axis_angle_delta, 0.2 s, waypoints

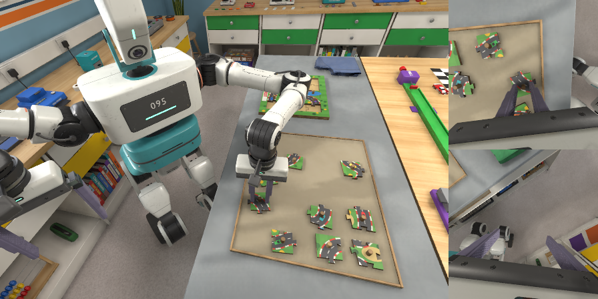R 341 -319 195, 0 0 -100, 0 -100 0, 128. L 460 124 32, 0 0 -100, -72 -69 0, 32. Base. Camera 726 -144 628, -60 36 -71, 58 81 -8

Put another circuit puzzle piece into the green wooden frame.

right position: 0.1 0.1 0.0
left position: 0.0 0.0 -0.3; rotation: 0.07 0.75 0.65 0.2; gripper: 0.0
base: -0.1 0.0 0.0
